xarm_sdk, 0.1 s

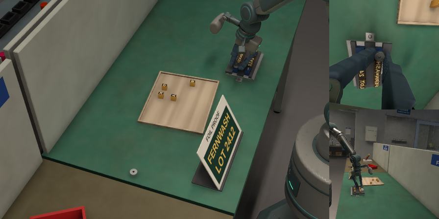R 347 -378 47, 20 -11 -97, 84 -49 22, 22. Base. Camera 547 1064 1225, 3 -71 -70, -100 -2 -3
arm.set_servo_cartesian([346.6, -377.9, 47.3, 167.1, -0.4, 59.8])
arm.set_gripper_position(206)
base.move(0.0, 0.0, 0.0)

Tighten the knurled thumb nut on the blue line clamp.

arm.set_servo_cartesian([344.3, -381.1, 45.9, 167.2, -0.4, 36.8])
arm.set_gripper_position(115)
